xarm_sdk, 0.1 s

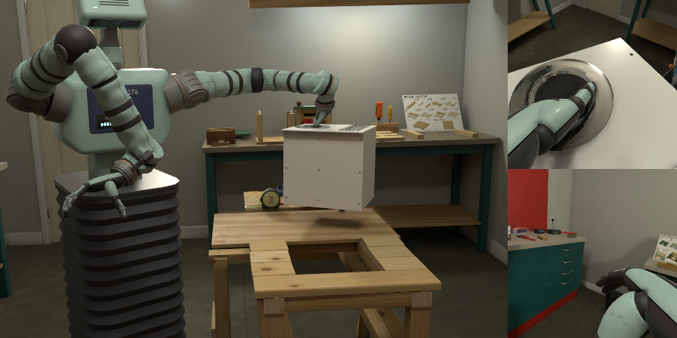R 433 -184 1030, 58 -33 -74, -29 -94 19, 81, tips 13 -19 99, 18 97 99, 3 98 101. L 165 717 1098, 11 67 -73, 75 43 51, 0, tips 58 -81 63, 21 -50 77, 4 -49 69. Base. Camera 1513 -465 1337, -83 53 -20, 54 84 -3
right.set_servo_cartesian([432.6, -184.4, 1030.2, 165.8, -39.9, -7.9])
right.set_gripper_position(850)
right.move_thumb(12.8, -18.7, 98.7)
right.move_index(17.6, 97.3, 99.5)
right.move_middle(3.0, 98.3, 100.6)
left.set_servo_cartesian([164.7, 717.1, 1097.9, 145.4, -27.3, 137.4])
left.set_gripper_position(0)
left.move_thumb(57.7, -81.0, 63.0)
left.move_index(21.4, -49.5, 77.1)
left.move_middle(4.2, -49.2, 69.5)
base.move(0.0, 0.0, 0.0)

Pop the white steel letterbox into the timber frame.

right.set_servo_cartesian([432.0, -186.7, 1029.5, 166.0, -39.9, -8.0])
right.move_thumb(12.2, -19.1, 98.7)
right.move_index(17.5, 97.4, 99.4)
right.move_middle(3.0, 98.5, 100.6)
left.set_servo_cartesian([167.9, 713.0, 1104.2, 150.4, -28.6, 134.1])
left.set_gripper_position(2)
left.move_thumb(54.1, -79.9, 66.6)
left.move_index(19.0, -46.8, 68.3)
left.move_middle(4.2, -47.6, 62.4)
base.move(0.0, -0.1, 0.0)
